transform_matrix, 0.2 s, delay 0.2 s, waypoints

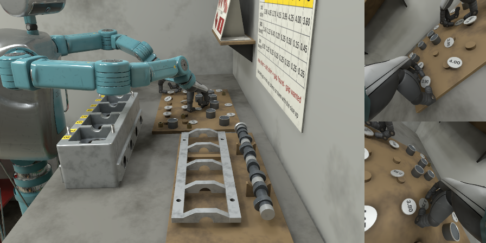R 675 -142 8, 3 1 -100, 90 44 3, 18, tips 17 23 106, 17 70 108, 6 44 74. L 615 91 15, 4 -1 -100, -97 24 -4, 18, tips 17 -24 107, 17 -71 108, 6 -43 74. Base. Camera 364 -1242 430, 20 90 -38, 97 -23 -4
right matrix: -0.437 0.899 0.032 0.675 0.900 0.436 0.014 -0.142 -0.001 0.035 -0.999 0.008; gripper: 0.018; thumb: 0.017 0.023 0.106; index: 0.017 0.070 0.108; middle: 0.006 0.044 0.074
left matrix: -0.241 -0.970 0.036 0.615 -0.970 0.241 -0.013 0.091 0.004 -0.038 -0.999 0.015; gripper: 0.018; thumb: 0.017 -0.024 0.107; index: 0.017 -0.071 0.108; middle: 0.006 -0.043 0.074
base: 0.000 0.000 0.000

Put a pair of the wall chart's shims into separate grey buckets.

right matrix: -0.436 0.899 0.033 0.675 0.900 0.436 0.015 -0.142 -0.001 0.036 -0.999 0.009; gripper: 0.011; thumb: 0.017 0.027 0.106; index: 0.018 0.062 0.108; middle: 0.006 0.044 0.075
left matrix: -0.241 -0.970 0.037 0.615 -0.970 0.241 -0.013 0.091 0.004 -0.039 -0.999 0.016; gripper: 0.015; thumb: 0.016 -0.024 0.106; index: 0.017 -0.067 0.107; middle: 0.006 -0.043 0.075
